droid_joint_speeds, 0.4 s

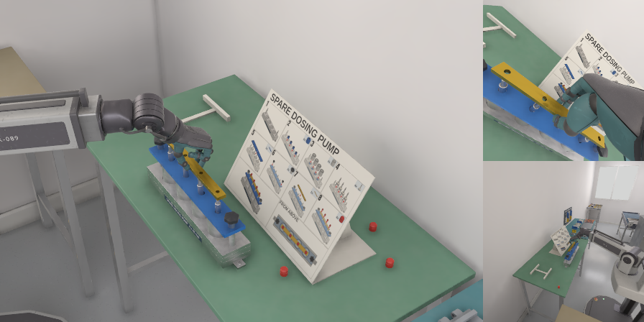R joints 25 93 22 19 -61 -32, 613 -194 173, 0 1 -100, 100 4 0, 19, tips 15 27 122, 24 61 123, 7 61 123, -7 29 67, -17 29 62. Torso joints 695. Base. Camera 87 -1389 1220, 38 68 -63, 87 -49 -1

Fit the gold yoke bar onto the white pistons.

[-0.01, -0.03, -0.002, -0.01, 0.02, -0.04, 0.96, 0.000, 0.000, 0.000, 0.000, 0.000, 0.000, 0.000, 0.000, 0.000, 0.000, 0.000, 0.000, 0.000, 0.000, 0.000, 0.000, 0.000, 0.000, 0.000]
